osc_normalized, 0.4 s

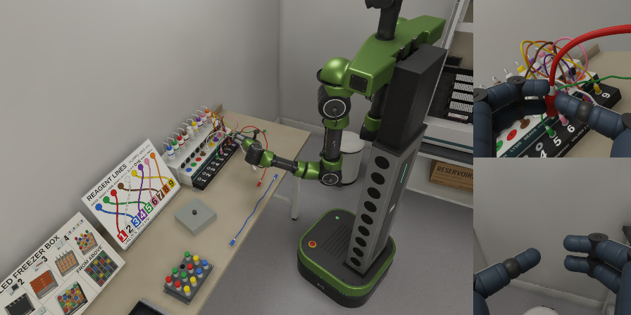R 329 -638 930, 53 -84 -6, -84 -54 8, 22, tips 0 -20 130, 12 19 131, -12 19 131. L 538 302 1011, 98 -20 -5, -20 -81 -55, 4, tips 0 11 125, 12 -10 129, -12 -11 130. Base. Camera -507 1256 2121, 56 -49 -67, -71 -70 -7

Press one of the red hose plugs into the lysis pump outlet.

[0.000, 0.000, 0.000, 0.000, 0.000, 0.000, 0.65, 0.000, 0.000, 0.000, 0.000, 0.000, 0.000, 0.000, 0.000, 0.000, 0.126, 0.609, -0.136, -0.427, 0.033, 0.232, 1.00, 0.000, 0.000, 0.000, 0.000, 0.000, 0.000, 0.000, 0.000, 0.000, 0.000, 0.000, 0.000]
